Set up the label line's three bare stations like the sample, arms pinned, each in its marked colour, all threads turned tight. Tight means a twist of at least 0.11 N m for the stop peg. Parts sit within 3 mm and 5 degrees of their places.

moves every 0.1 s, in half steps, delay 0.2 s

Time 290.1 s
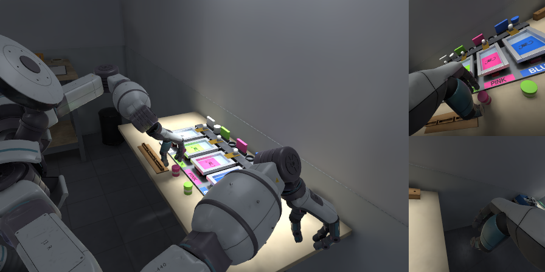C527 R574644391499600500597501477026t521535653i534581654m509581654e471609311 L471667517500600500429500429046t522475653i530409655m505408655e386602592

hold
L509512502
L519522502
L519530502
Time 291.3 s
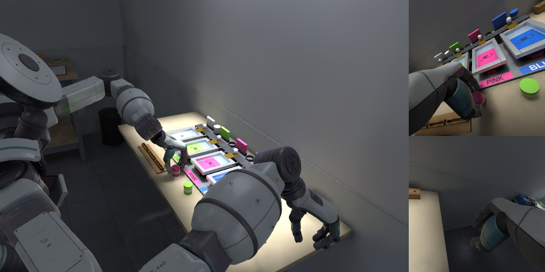C527 R574644391499600500597501477026t521535653i534581654m509581654e471608311 L474676518500600500429500429046t522475653i530409655m505408655e388606591

Lt500496500i500505500m501505500
Lt500496500m500505500
Lt500496500i500505500m500505500
Lt500497500i500505500m500505500
Lt500497500i500505500m500505500
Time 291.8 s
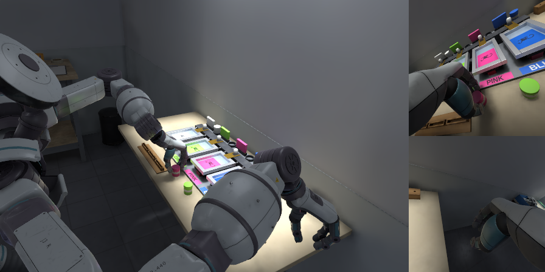C527 R574644391500600500597501477026t521535653i534581654m509581654e471608311 L474676518500600500429500429037t522471653i530414655m506413655e388606591

Lt500497500i500505500m500505500
Lt500501500i499500500m500505500
Lt500498499i500502499m500501499
Lt500492499i500505499m500501499
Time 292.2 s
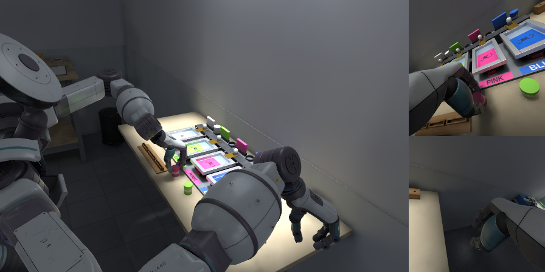C527 R574644391500600500597501477026t521535653i534581654m509581654e471608311 L474676518500600500429500429031t522470653i530418655m506419655e388606591

Lt500488498i500507499m500502499
hold
L500496500t501489498i500507498m500505499
L500478500i500508498
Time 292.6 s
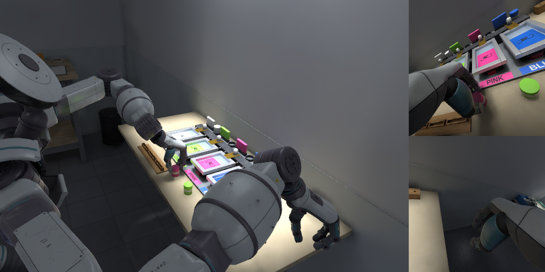C527 R574644391500600500597501477026t521535653i534581654m509581654e471608311 L474676518500600500429500429029t521469653i530419655m506419655e388606591

L504454501
L516426505t502488497e498458496
Re502500501 L532410507e502448491
L557406511t501487497i499508498e515452484
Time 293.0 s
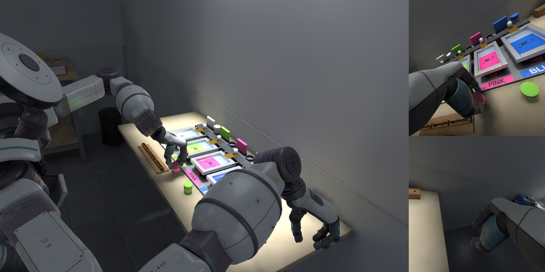C527 R574644391499600500597501477026t521535653i534581654m509581654e471608311 L475670518500600500429500429029t521469653i530420655m506419655e388604592

L576416515i499509497m500505498e523458480
L593430520t501487497
L600442521t501486497
L604450522e545482467
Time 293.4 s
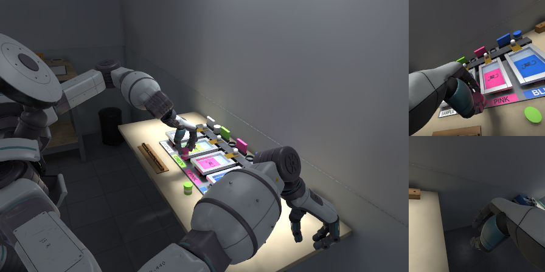C527 R574644391500600500597500477026t521535653i534581654m509581654e471608311 L484654520500600500429500429028t522468653i530419655m506419655e390595589

L607454521e549482462
L610460524e550488460
L610468524e553492457
L613474526e556496452
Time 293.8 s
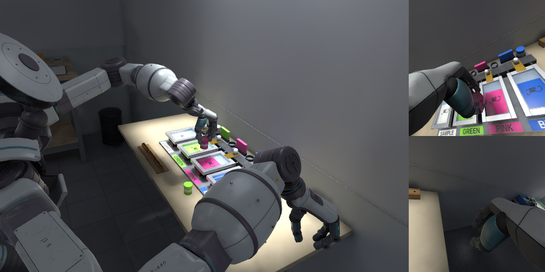C527 R574644391500600500597500477026t521535653i534581654m509581654e471608311 L508642525499600500429499429028t522468653i530420654m505420655e399590582

L615480524e556498450
L615492524e560506445
L615500524e560510440
L612522525e563522437
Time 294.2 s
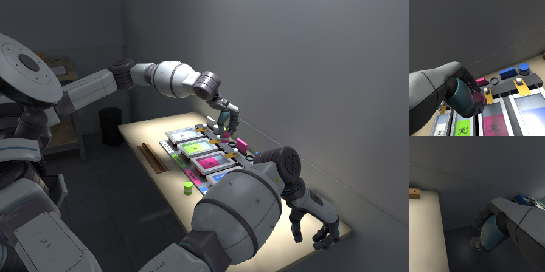C527 R574644391500600500597500477026t521535653i534581654m509581654e471608311 L531637530498600499429498429028t522468653i530420654m505420655e411589572

L604544522e559534439
L582572517e547546455
L557592511e533554470
L531584509e517544488
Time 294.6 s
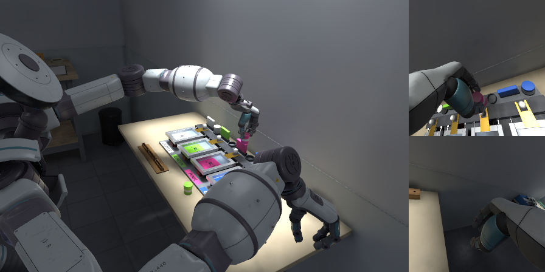C527 R574644391500600500597500477026t521535653i534581654m509581654e471608311 L552642535498600499429498429028t522468653i530420654m505420655e424593558

L510568503
L500538503
hold
hold
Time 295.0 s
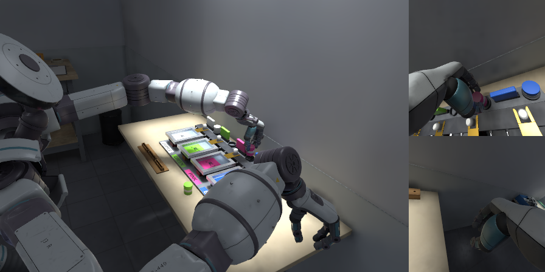C527 R574644391500600500597500477026t521535653i534581654m509581654e471608311 L558657536499600500429499429028t522468653i530420654m505420655e429602554

hold
hold
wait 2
L500502500
L503506500
